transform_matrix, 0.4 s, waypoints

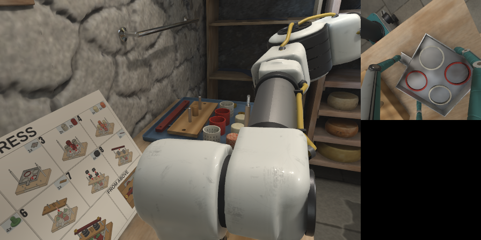R 458 275 18, -11 -5 -99, 90 42 -12, 175, tips 0 -72 204, 96 48 191, -93 47 193. Base. Camera 432 450 453, 31 -85 -43, -95 -31 -6
matrix: -0.418 0.902 -0.108 0.458 0.908 0.415 -0.049 0.275 0.001 -0.119 -0.993 0.018; gripper: 0.175; thumb: 0.000 -0.072 0.204; index: 0.096 0.048 0.191; middle: -0.093 0.047 0.193
base: 0.000 0.000 0.000

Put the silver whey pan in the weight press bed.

matrix: -0.425 0.898 -0.110 0.457 0.905 0.422 -0.049 0.276 0.002 -0.121 -0.993 0.031; gripper: 0.161; thumb: 0.000 -0.071 0.204; index: 0.074 0.043 0.199; middle: -0.071 0.041 0.200
